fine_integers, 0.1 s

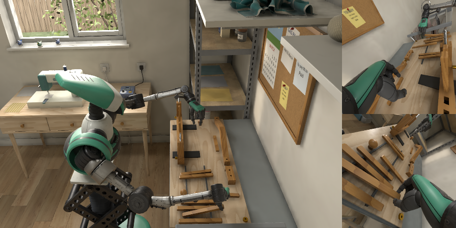R 624 -267 88, 26 -1 -97, 2 100 -1, 6, tips 15 33 125, 16 63 125, 7 44 66, -10 41 58, -22 41 53. L 552 312 176, 2 -31 -95, -68 69 -24, 23, tips 15 -20 125, 16 -73 126, 6 -43 74, -10 -40 66, -21 -39 60. Base. Camera 424 -1223 1185, -2 85 -52, 100 0 -3
62386,-26714,8785,269,28789,-120,599,1516,3280,12460,1553,6341,12548,654,4417,6572,-977,4100,5792,-2155,4068,5254,55228,31222,17588,11126,-27948,4617,2298,1531,-2010,12485,1562,-7294,12558,605,-4322,7387,-984,-3977,6601,-2106,-3874,5968,0,0,0

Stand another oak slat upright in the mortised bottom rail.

62099,-26655,9284,260,28789,-115,0,1544,4084,12257,1662,5537,12345,652,4419,6361,-979,4162,5718,-2123,4073,5247,55191,31246,17610,11127,-27953,4623,2309,1543,-1964,12482,1556,-7272,12554,599,-4333,7409,-988,-3984,6598,-2171,-3941,5884,1,13,1
